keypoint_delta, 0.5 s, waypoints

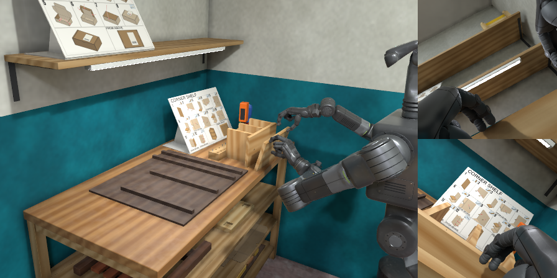R 383 516 1663, -45 88 18, -76 -48 45, 38, tips 15 20 124, 24 73 126, 6 73 125, -10 40 66, -21 39 60. L 308 563 1505, -72 18 67, 15 98 -10, 38, tips 15 -20 124, 24 -73 125, 6 -73 125, -10 -40 66, -21 -39 60. Base. Camera 689, 1 34 94, 100 -3 0

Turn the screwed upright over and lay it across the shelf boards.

R475541515533507480519519487t500500500i500501499r500500500l499500499 L499500500500497501501506500t500500500i500500500m501504499r500500500l499499499 B500500500
